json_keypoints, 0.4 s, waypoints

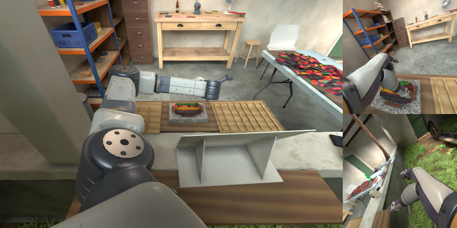R 495 -313 283, 69 66 -30, 69 -72 -1, 96, tips 15 -12 123, 21 106 124, 4 106 125, -13 107 122, -28 104 102. L 550 616 171, 41 33 -85, 2 -94 -35, 71, tips 15 12 123, 15 -105 124, 7 -43 74, -10 -40 66, -22 -39 60. Base. Head 62 41. Camera 89 75 619, 35 67 -66, 89 -46 0
{"right": {"points": [413.0, -393.1, 318.1, 455.2, -271.6, 283.1, 535.6, -355.1, 282.0], "thumb": [14.9, -12.1, 123.1], "index": [21.1, 105.6, 124.2], "middle": [3.9, 106.3, 125.3], "ring": [-12.5, 106.7, 121.6], "little": [-28.2, 104.4, 102.2]}, "left": {"points": [500.9, 576.1, 273.5, 550.9, 572.9, 155.4, 548.8, 658.1, 187.2], "thumb": [15.5, 11.8, 123.2], "index": [15.5, -105.2, 123.8], "middle": [6.6, -43.3, 74.2], "ring": [-10.0, -39.8, 66.0], "little": [-21.5, -38.9, 59.8]}, "base": [0.0, 0.0, 0.000], "head": [1.090, 0.722]}

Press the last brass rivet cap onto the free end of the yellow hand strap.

{"right": {"points": [413.2, -393.1, 318.0, 455.4, -271.6, 283.0, 535.8, -355.2, 281.9]}, "left": {"points": [497.0, 571.8, 276.4, 551.7, 573.5, 160.4, 548.2, 656.9, 195.1], "thumb": [15.8, 11.0, 123.4], "index": [15.7, -106.1, 123.8], "middle": [6.6, -43.3, 74.3], "ring": [-10.1, -39.8, 66.0], "little": [-21.3, -38.9, 59.8]}, "base": [0.2, -0.1, 0.000]}
